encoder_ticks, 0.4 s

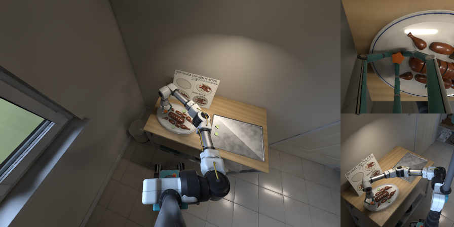R joints 75 8 -72 50 -113 91 1, 660 21 19, 0 0 -100, -79 -61 0, 37, tips 0 -24 199, 22 14 200, -22 12 200. Torso joints 379. Base. Camera 65 -7 1037, 48 -2 -87, -4 -100 0
2902,2143,1230,2613,765,3082,2059,37,0,-24,199,22,14,200,-22,12,200,379,0,0,2048

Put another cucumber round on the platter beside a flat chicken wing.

2916,2149,1234,2630,773,3100,2067,41,0,-26,199,23,14,200,-24,14,200,379,0,0,2048
